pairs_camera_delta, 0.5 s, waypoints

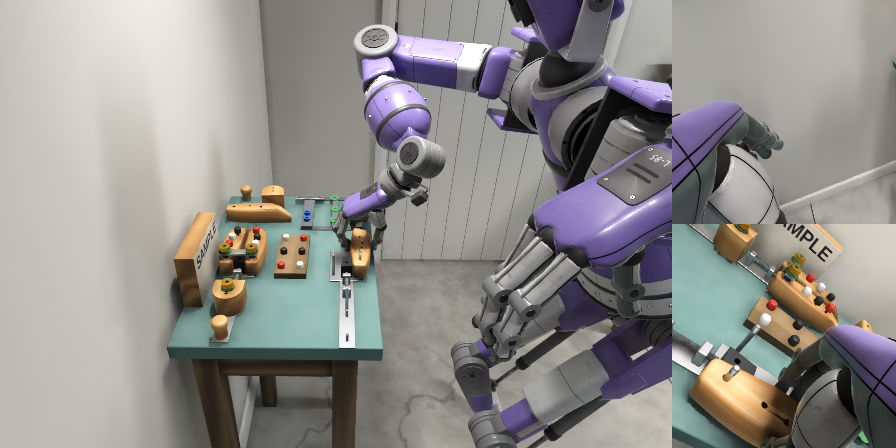R 51 41 954, 1 81 58, -100 -5 8, 36, tips 15 21 124, 24 72 125, 6 72 125, -10 43 56. L 171 67 353, 0 85 52, 99 -9 14, 96, tips 15 12 123, 21 -106 124, 4 -106 125, -13 -107 122. Base. Camera 573, 0 -85 -52

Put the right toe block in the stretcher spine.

R: position x=+0 y=+4 z=+3 rotation rx=+0.1 ry=+0.1 rz=+0.1 grip=-11 thumb thumb_x=+0 thumb_y=+3 thumb_z=-1 index index_x=-1 index_y=-2 index_z=+0 middle middle_x=+0 middle_y=-1 middle_z=+0 ring ring_x=+0 ring_y=-1 ring_z=+0 | L: position x=+0 y=-1 z=+0 rotation rx=+0.2 ry=+0.7 rz=+0.4 | base forward=+0 left=+0 turn_left=+0.0
